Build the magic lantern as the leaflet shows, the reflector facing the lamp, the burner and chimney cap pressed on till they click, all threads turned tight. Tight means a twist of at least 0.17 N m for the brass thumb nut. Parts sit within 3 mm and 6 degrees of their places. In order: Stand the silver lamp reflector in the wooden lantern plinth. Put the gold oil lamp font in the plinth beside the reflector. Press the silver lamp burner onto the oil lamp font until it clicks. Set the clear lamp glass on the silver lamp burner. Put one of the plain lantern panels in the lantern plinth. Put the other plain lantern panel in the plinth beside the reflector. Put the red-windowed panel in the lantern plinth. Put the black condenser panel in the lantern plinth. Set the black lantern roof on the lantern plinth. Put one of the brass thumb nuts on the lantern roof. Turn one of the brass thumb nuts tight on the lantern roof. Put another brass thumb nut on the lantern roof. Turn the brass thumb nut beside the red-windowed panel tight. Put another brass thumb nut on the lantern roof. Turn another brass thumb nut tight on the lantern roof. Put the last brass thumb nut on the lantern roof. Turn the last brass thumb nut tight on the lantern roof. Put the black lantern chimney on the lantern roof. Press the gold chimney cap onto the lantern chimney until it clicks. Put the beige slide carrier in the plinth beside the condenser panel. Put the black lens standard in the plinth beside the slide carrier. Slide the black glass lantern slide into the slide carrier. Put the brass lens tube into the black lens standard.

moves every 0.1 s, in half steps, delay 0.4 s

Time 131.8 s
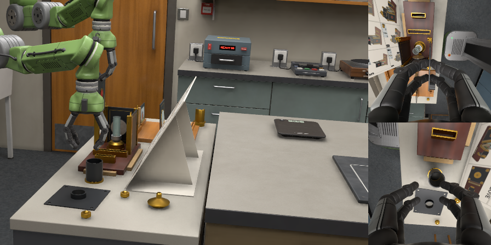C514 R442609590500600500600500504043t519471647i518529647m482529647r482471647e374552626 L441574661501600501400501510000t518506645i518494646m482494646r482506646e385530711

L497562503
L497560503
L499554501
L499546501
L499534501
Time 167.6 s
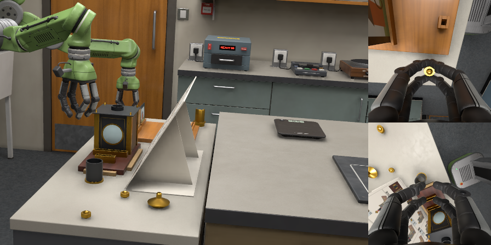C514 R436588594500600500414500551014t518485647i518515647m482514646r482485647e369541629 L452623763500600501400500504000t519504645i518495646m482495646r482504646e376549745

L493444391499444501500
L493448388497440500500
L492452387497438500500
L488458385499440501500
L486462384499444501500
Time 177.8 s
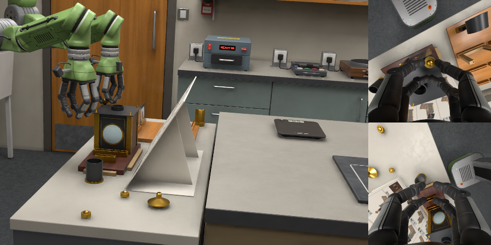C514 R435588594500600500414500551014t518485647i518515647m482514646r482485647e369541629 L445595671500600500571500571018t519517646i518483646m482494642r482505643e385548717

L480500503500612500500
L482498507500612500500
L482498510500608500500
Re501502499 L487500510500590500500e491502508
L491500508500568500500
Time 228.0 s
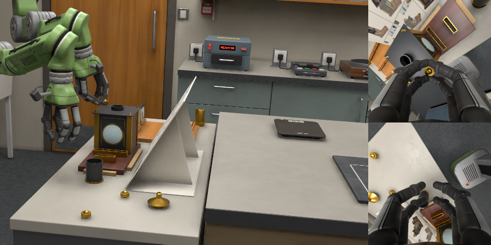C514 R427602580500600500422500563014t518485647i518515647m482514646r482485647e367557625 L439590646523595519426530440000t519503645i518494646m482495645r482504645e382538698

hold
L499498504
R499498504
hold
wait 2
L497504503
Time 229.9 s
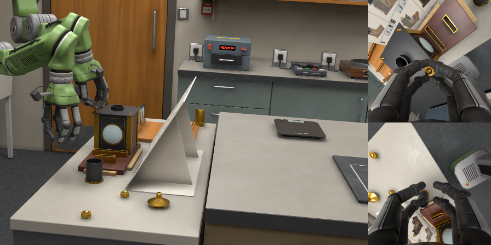C514 R427602580500600500422500563014t518485647i518515647m482514646r482485647e367558625 L439593646522596519426529440000t519503645i518494646m482495645r482504645e382540698

L499504501
hold
L497500503t499474483i500539471m500536473r500463473
Lt499480488i500532480m500529482r500470481
Lt500486492i500524487m500521488r500479488
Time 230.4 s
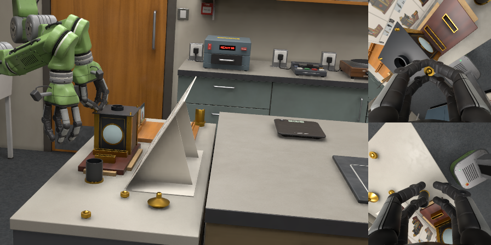C514 R427602580500600500422500563014t518485647i518515647m482514646r482485647e367558625 L439595646522596520426529440000t519503645i518494646m482495645r482504645e382541698

Lt500487494i500522489m500519490r500481490
Lt500490494i500519490m500516491r500484491
Lt500501498i500505496m500503497r500497497
Lt500514500i500489499m500488500r500512500
Lt500518501i500483500m500483501r500518501
hold
Li500491501r500509501
hold
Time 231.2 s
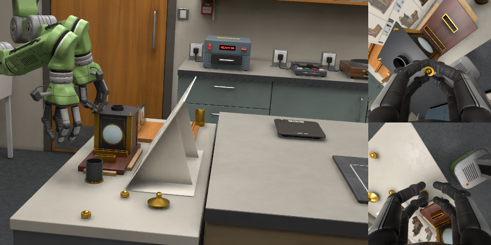C514 R427602580500600500422500563014t518485647i518515647m482514646r482485647e367558625 L439595646522596519426529440000t519509645i518493645m482492645r482507645e382541698

hold
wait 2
L500498503497496500500
L500498503496492501500
L499496504491486506500
L499494504486480508500
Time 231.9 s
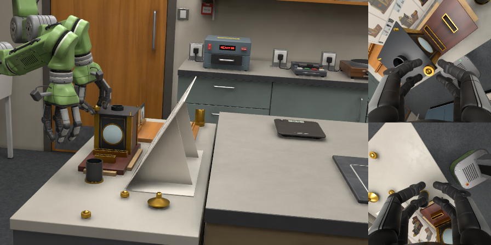C514 R427602580500600500422500563014t518485647i518515647m482514646r482485647e367558625 L439595646522596519426529440030t519523647i518477646m482477646r482523647e382541698

L497496506483476511500
L496496510482472513500
L490496510482470513500
L486498511483472514500
L484500513487476513500
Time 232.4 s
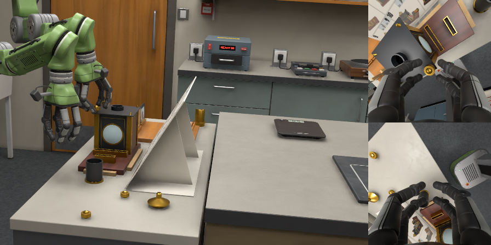C514 R427602580500600500422500563014t518485647i518515647m482514646r482485647e367558625 L439595646514598513435519427030t519523647i518477646m482477646r482523647e384539701

L487500510493484510500
L491500506496490507500t500494500i500505500m500505500r500495500
Lt500489500i500511500m500511500r500489500
Lt500497499i500505499m500505499r500495499
Lt500495498i500509497m500509497r500491497
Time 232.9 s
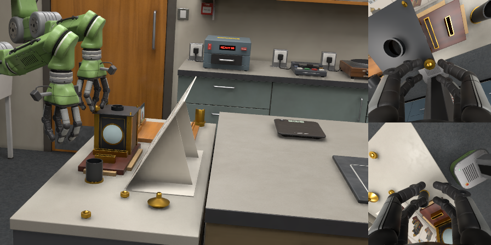C514 R427602580500600500422500563014t518485647i518515647m482514646r482485647e367558625 L435595648501600501453501412030t519523647i518477646m482477646r482523647e384538706

Lt500492496i500513494m500510495r500490495
Li500512495
Lt500490497i500513496m500506498r500493498
Lt500491497r500497500
hold
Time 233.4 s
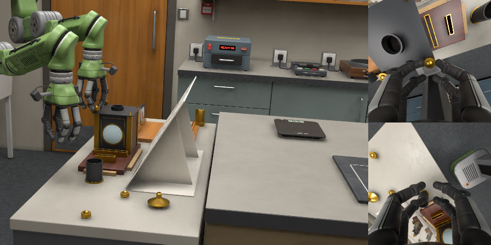C514 R427602580500600500422500563014t518485647i518515647m482514646r482485647e367558625 L435595649499600500455500411019t519518646i518483646m482489644r482510644e384538706

Lr500498499
hold
L499498504499512499500t500487495i500519492m500508497r500492496
L500498506499532499500t500486494i500521491m500510496r500490495
L503496508500560500500t500485494i500523490m500511495r500489495
L508496511500590500500
L513498510500606500500
L514498509500610500500
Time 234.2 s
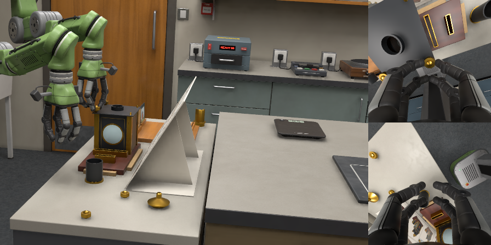C514 R427602580500600500422500563014t518485647i518515647m482514646r482485647e367558625 L435595649500600500448500414018t519517646i518483646m482494642r482506643e384538707

R499498501 L516498504499612499500
L516498501499612499500
L514498497500612500500
L513498493500612500500
L513498490500612500500
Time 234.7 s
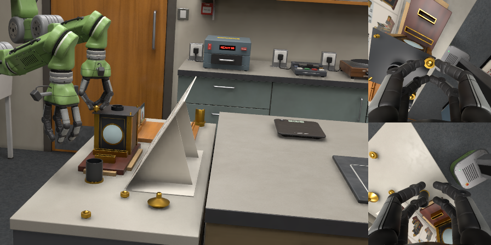C514 R427602580500600500422500563014t518485647i518515647m482514646r482485647e367558625 L439595651500600500401500488017t519516646i518483646m482494642r482506643e386542707

L509498489500612500500
L506498486500612500500
L501498484499612501500
L499498484499612501500
L493498484499612499500
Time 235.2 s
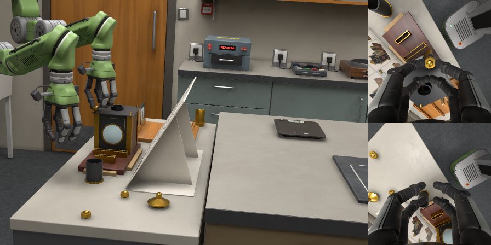C514 R427602580500600500422500563014t518485647i518515647m482514646r482485647e367558625 L443595649500600501442499581017t519517646i518484646m482494642r482506643e390545703

L490496484499612499500
L487498487500612500500
L484498490500610500500
L482498493500612500500
L482498496499612501500
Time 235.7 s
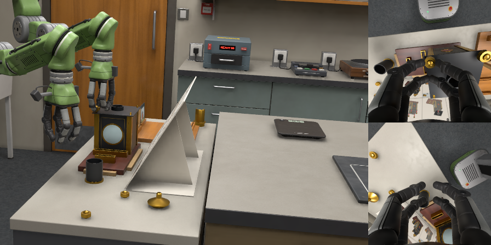C514 R427602580500600500422500563014t518485647i518515647m482514646r482485647e367558625 L443595644500600500544500590017t519517646i518484646m482494642r482506643e392548700

L480498500499612501500
L482498504500612500500
L482498507500612500500
Re501502499 L483498511500612500500e490500510
Re501504499 L486498514500610500500e490492513
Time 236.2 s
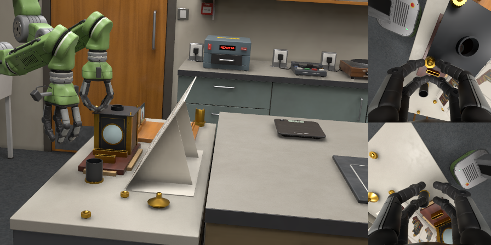C514 R427602580500600500422500563014t518485647i518515647m482514646r482485647e367558625 L439595642500600500600500505017t519517646i518484646m482494642r482506643e390553698

L489498514500600500500
L493498513500580500500
L496498510500552500500
L496498504500524500500
hold
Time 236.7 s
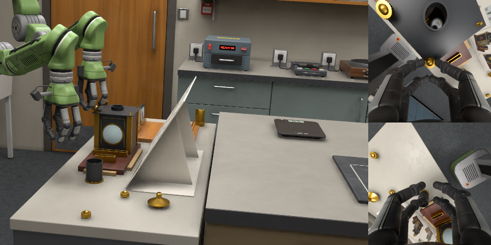C514 R427602580500600500422500563014t518485647i518515647m482514646r482485647e367558625 L435595644500600500554500416017t519517646i518484646m482494642r482506643e387555701

hold
Lt500488496i500517494m500508497r500492497
L499498501500498500500t500496499i500506498m500503499r500497499
L499498501500496500500t500501500i500499500m500499500r500501500
L497498500500490500500t500501500
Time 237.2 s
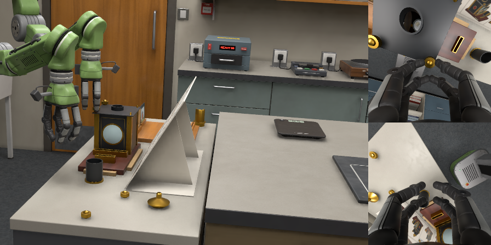C514 R427602580500600500422500563014t518485647i518515647m482514646r482485647e367558625 L435595645500600500524500403017t519517646i518483646m482494642r482506643e387556702

L499498499500472500500t500502500i500499500m500498500r500502500
L501496496500452500500t500502500i500499500m500498500r500502500
L506492492500424500500t500506500i500495500m500492501r500508501
L507492490500402500500i500495499m500489502r500511502
L511494492500392500500t500502500i500497500m500489503r500511503
L514496494499392499500m500492502r500508502
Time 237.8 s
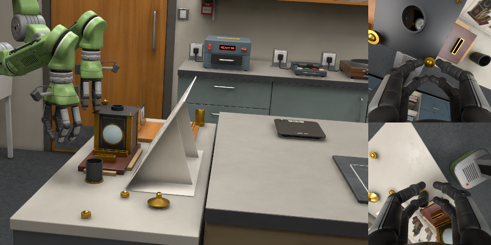C514 R427602580500600500422500563014t518485647i518515647m482514646r482485647e367558625 L435595645500600500539500408023t519519647i518480647m482492643r482508643e388554701

L514498497500392497500m500495501r500505501
L514500503500390500500t499500500m500497501
L514498506500390500500r500502501
L514498509500392500500
L513498510499392499500r500501500
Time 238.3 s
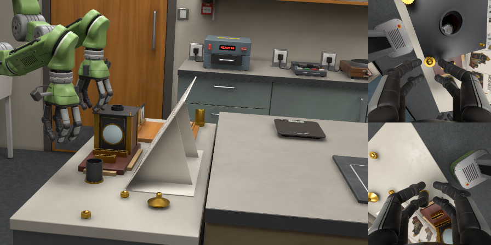C514 R427602580500600500422500563014t518485647i518515647m482514646r482485647e367558625 L438594642500600500598500478032t519524647i518476647m482479646r482521646e389547699

L510498513499392499500
L508498517500390500500
L506498520500392500500
L500498520500392500500
L496498518500390500500e496496510
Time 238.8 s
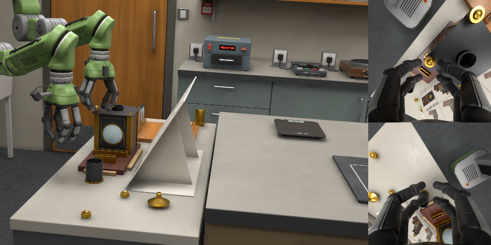C514 R427602580500600500422500563014t518485647i518515647m482514646r482485647e367558625 L443594643500600500568500574031t518524647i518476647m482477647r482523647e391541700

Re501504499 L494498520500390500500e496500510
L491498517500392500500e493502510
Re501502499 L487500516500392500500e493500510
Re501504499 L486500514500390500500e490498510
L483498511500390500500e490500507
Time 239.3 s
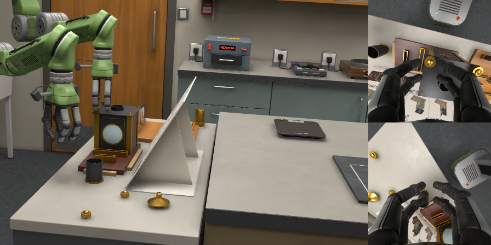C514 R427602580500600500422500563014t518485647i518515647m482514646r482485647e367559625 L443594648500600500470500595031t518524647i518476647m482477647r482523646e390539704

L482498507500392500500e491504506
Re501502499 L482498504500392500500e492502503
L480500500500390500500e493502501
L482502496500390500500
L484502493500394500500e496502496
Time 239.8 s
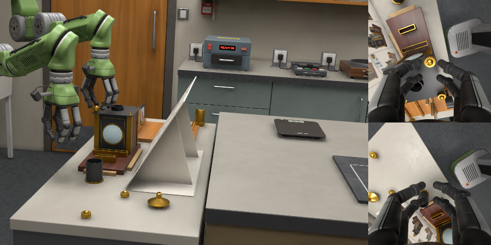C514 R427602580500600500422500563014t518485647i518515647m482514646r482485647e367559625 L440594651500600500402500522031t518524647i518476647m482477647r482523646e386539707

L487504493500410500500e499506496
Re500480500 L492502494500430500500e500498494
Re500478500 L494500497500456500500
L494500500500478500500t500496500i500504500m500503500r500498500
L496498501499490499500t500491500i500509500m500509500r500492500
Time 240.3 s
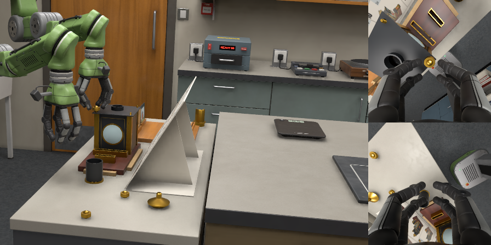C514 R427602580500600500422500563014t518485647i518515647m482514646r482485647e367560625 L436595650500600500430500429031t518524647i518476647m482477647r482523646e384540707

L499498501t500496499i500503499m500503499r500497500
Lt500494498i500509497m500508497r500492498
Lt500490496i500516494m500514495r500486495
Lt500485494i500522491m500520492r500480492
hold
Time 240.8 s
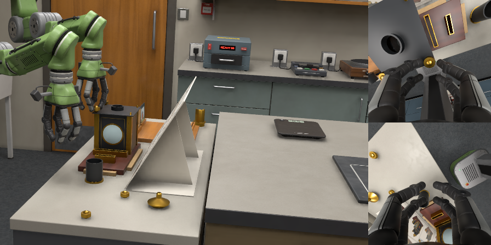C514 R427602580500600500422500563014t518485647i518515647m482514646r482485647e367558625 L435595649500600500455500411022t518518647i518481647m482482647r482519647e384539707

L499498501500504500500t500485494i500522491m500510496r500490496
L500498506500522500500
L503498508500544500500
L507498510500574500500t500487495i500519492m500506497r500494497
L511498511500600500500t500486494i500521491m500508496r500492496
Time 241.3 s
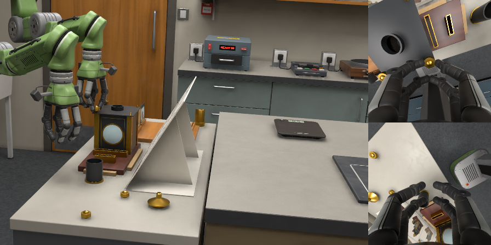C514 R427602580500600500422500563014t518485647i518515647m482514646r482485647e367558625 L435595649500600500454500411018t518517646i518482646m482495642r482506642e384539706

L514498511500610500500t501485494i500522491m500509496r500491496
Re501498499 L516498507500612500500e513522496
L517498503500612500500t500485494
L516498499500612500500
L514498494500612500500
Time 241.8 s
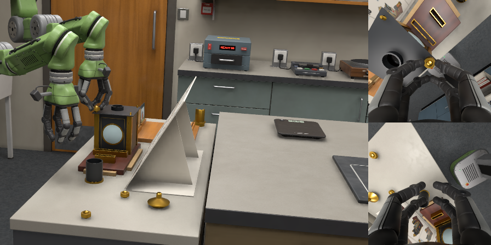C514 R427602580500600500422500563014t518485647i518515647m482514646r482485647e367558625 L437595651500600500410500457018t518517646i518483646m482495642r482506642e385542707

L513498493499612501500
L510498490499612501500
L507498487499612499500
L504498484499612499500
L500498483500612500500
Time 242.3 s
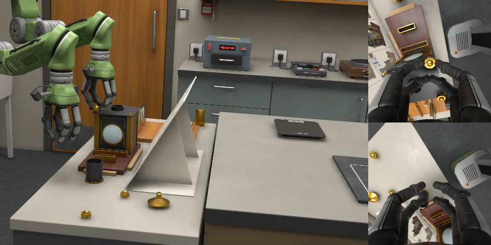C514 R427602580500600500422500563014t518485647i518515647m482514646r482485647e367558625 L442595650500600501419499559018t518517646i518483646m482495642r482506643e389546704

L496498484500612500500
L493498484499612499500
L489498486499612499500
L486498489500612500500
L483498491500612500500
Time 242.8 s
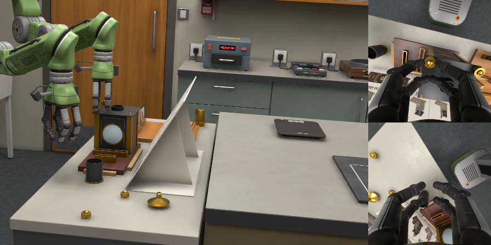C514 R427602580500600500422500563014t518485647i518515647m482514646r482485647e367558625 L444595645500600501523500597018t518517646i518483646m482495642r482506643e392549700

L482498496500610500500
L482498499500610500500
L480498503500612500500
L482498507500612500500e493504504
L482498510501612501500e493498507
